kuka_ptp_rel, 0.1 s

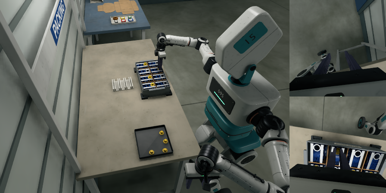R joints 109 111 -97 98 -95 100 -8, 248 -620 94, 1 0 -100, 9 100 0, 14. L joints 87 65 -72 111 94 -105 -58, 411 319 144, 0 0 -100, 97 -25 0, 60. Torso joints 323. Base. Camera 714 596 1038, -19 -69 -70, -96 28 -1

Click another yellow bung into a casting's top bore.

R: PTP_REL {A1 0.02, A2 -0.03, A3 0.80, A4 0.15, A5 0.10, A6 0.78, A7 0.11}
R: GRIP(0.4)
L: PTP_REL {A1 -0.04, A2 0.17, A3 0.02, A4 0.08, A5 0.02, A6 0.08, A7 -0.09}
